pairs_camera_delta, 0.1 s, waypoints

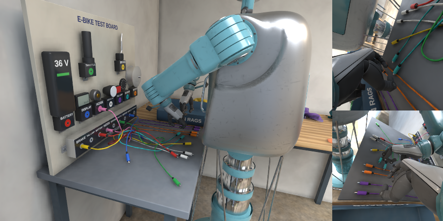R 125 22 1077, 18 93 32, -68 36 -64, 12, tips 17 28 106, 18 66 108, 6 43 74. L 61 92 1012, 16 82 55, -82 -21 54, 16, tips 17 -24 106, 17 -67 107, 6 -44 74. Base. Camera 429, 4 -95 -30

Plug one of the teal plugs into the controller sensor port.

R: position x=+0 y=+0 z=+1 rotation rx=+0.5 ry=-0.8 rz=+0.2 grip=+1 thumb thumb_x=+0 thumb_y=+0 thumb_z=+0 index index_x=+0 index_y=+0 index_z=+0 middle middle_x=+1 middle_y=+0 middle_z=+0 | L: position x=+0 y=+0 z=+0 rotation rx=+0.0 ry=+0.0 rz=+0.1 grip=-2 thumb thumb_x=+1 thumb_y=-1 thumb_z=+0 index index_x=+0 index_y=+1 index_z=+0 middle middle_x=+0 middle_y=+1 middle_z=+0 | base forward=+0 left=+0 turn_left=+0.0
